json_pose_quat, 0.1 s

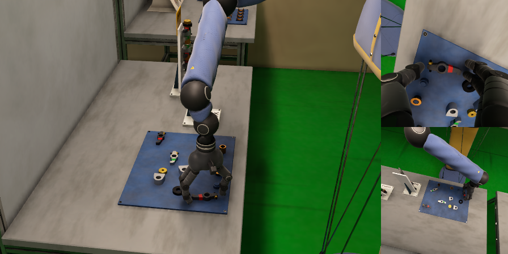R 635 57 28, 0 -1 -100, 97 23 0, 93, tips 0 -58 176, 15 57 178, -15 57 178. Base. Camera 667 1321 1022, 1 -86 -51, -100 -1 0
{"arm": {"position": [0.635, 0.057, 0.028], "rotation": [0.001, 0.619, 0.786, -0.004], "gripper": 0.093, "thumb": [0.000, -0.058, 0.176], "index": [0.015, 0.057, 0.178], "middle": [-0.015, 0.057, 0.178]}, "base": [0.000, 0.000, 0.000]}

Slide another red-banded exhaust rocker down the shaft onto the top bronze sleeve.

{"arm": {"position": [0.635, 0.057, 0.023], "rotation": [0.002, 0.619, 0.785, -0.002], "gripper": 0.094, "thumb": [0.000, -0.059, 0.176]}}
